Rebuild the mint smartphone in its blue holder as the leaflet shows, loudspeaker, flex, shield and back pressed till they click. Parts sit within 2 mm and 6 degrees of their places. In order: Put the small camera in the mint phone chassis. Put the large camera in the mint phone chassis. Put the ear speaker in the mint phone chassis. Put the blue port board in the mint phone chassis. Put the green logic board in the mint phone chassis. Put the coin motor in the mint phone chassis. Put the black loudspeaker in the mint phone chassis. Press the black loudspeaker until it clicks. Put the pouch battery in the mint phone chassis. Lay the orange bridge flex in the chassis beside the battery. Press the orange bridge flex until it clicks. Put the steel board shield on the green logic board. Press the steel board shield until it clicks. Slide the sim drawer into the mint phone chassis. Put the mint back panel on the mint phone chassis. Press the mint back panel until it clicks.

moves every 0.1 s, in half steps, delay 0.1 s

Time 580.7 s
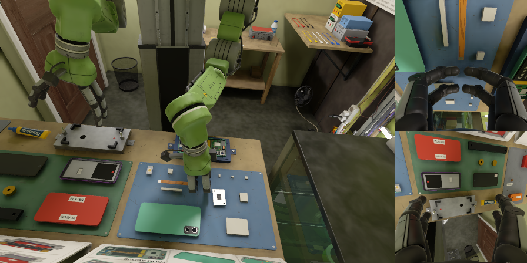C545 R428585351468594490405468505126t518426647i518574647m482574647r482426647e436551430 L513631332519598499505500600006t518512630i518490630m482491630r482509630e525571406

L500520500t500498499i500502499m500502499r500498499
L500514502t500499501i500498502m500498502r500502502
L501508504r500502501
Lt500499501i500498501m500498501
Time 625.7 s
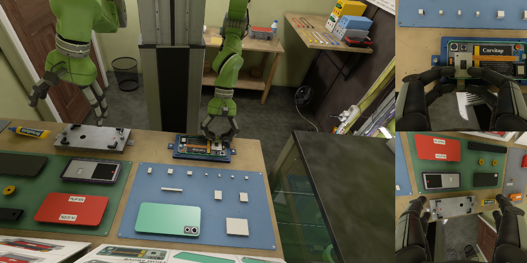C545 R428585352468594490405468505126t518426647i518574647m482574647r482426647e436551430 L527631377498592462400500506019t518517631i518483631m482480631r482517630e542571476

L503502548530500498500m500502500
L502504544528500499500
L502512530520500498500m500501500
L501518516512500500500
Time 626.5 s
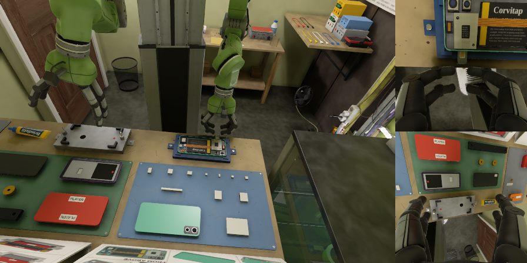C545 R428585352468594489405468505126t518426647i518574647m482574647r482426647e436551430 L528634388499599484400500505019t518517631i518483631m482482631r482517630e541571473

Lt500497500i500503500m500504500r500498501
Lt500495500i500505500m500506500r500495501
Li500505500r500495500
Lt500496500i500505500m500505500r500494500
Lt500501499i500502499m500502499r500498499
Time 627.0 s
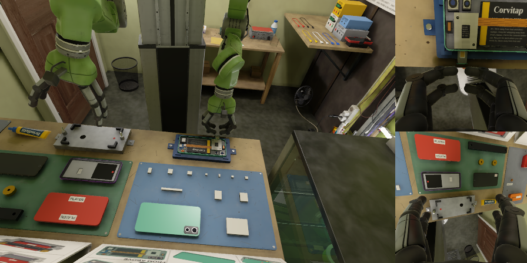C545 R428585352468594490405468505126t518426647i518574647m482574647r482426647e436551430 L528634388499599484400500505008t518512631i518488631m482488631r482512631e541571473

Lt500498498i500504498m500505497r500495498
Lt500501499i500501499m500501499r500499499
L500502498t500498500i500503499m500504499r500497499
L497504496t500499501i500500501m500499501r500501501
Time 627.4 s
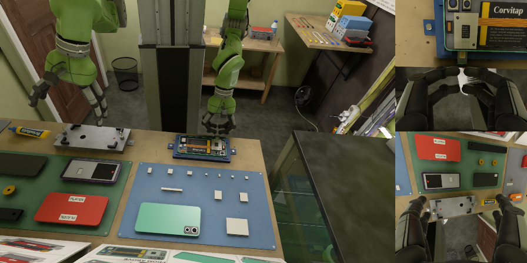C545 R428585352468594489405468505126t518426647i518574647m482574647r482426647e436551430 L528635388499599484400500505005t518512630i518490629m482491630r482509630e541571473

L499504494t500499500i500501500m500501500r500498500
L499502492t500499501i500499501m500498501r500501501
L500498488
L499496484
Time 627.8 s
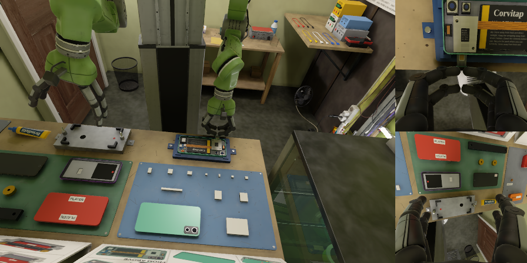C545 R428585352468594489405468505126t518426647i518574647m482574647r482426647e436551430 L527635386499599484400500505003t518510630i518491630m482491630r482509630e541572472

L500498478
L500498476i500499501
L498500478
L497500474
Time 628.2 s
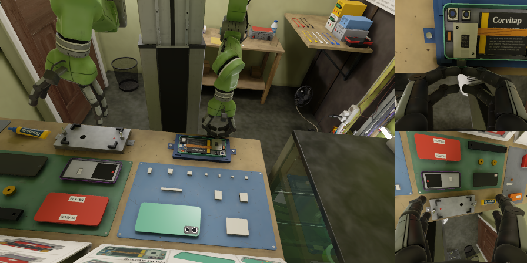C545 R428584353468594489405468505126t518426647i518574647m482574647r482426647e436551430 L527635385499599484400500505003t518510630i518491630m482490630r482510631e540573469

Lt500501501
L499498474
Li500498502
L497498474
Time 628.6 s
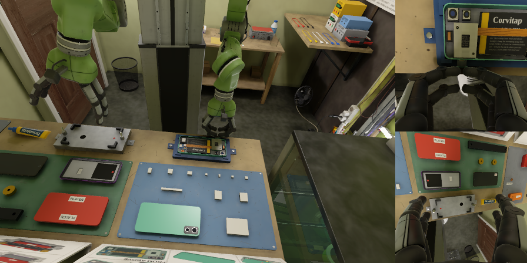C545 R428584353468594489405468505126t518426647i518574647m482574647r482426647e436551429 L528635384499599484400500505003t518510630i518491629m482490630r482510631e540573469

Li500498503
L498496480i500497503
L497492486
L498480488t501500502i500497503
L499468492
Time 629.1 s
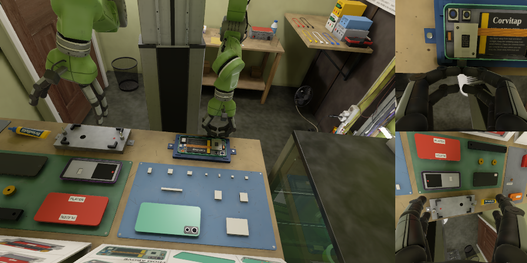C545 R428585352468594489405468505126t518426647i518574647m482574647r482426647e436551429 L527634385499599484400500505003t518510630i518491630m482490630r482510631e540573469

Re500498502 L501466506t500499500i500499500e502500502
L500466510i500501498
L500480508
Lt500500499i500501499
